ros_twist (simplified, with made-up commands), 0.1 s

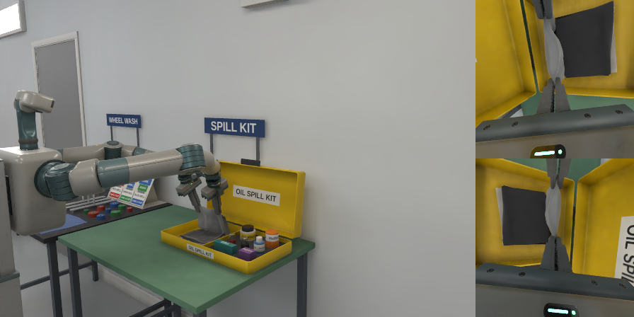R 783 -262 146, 36 24 -90, 93 -10 35, 3. L 788 -121 129, 37 -8 -93, -93 -3 -36, 4. Base. Camera -503 -1559 697, 73 66 -16, 67 -74 -1

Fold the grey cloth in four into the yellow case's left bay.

right_twist: {linear: {x: -0.073, y: -0.002, z: -0.052}, angular: {x: 0.01, y: -0.03, z: -0.04}}
right_gripper: {position: 0.000}
left_twist: {linear: {x: -0.064, y: 0.005, z: -0.055}, angular: {x: 0.00, y: 0.00, z: 0.00}}
left_gripper: {position: 0.000}
cmd_vel: {linear: {x: 0.000, y: 0.000}, angular: {z: 0.00}}
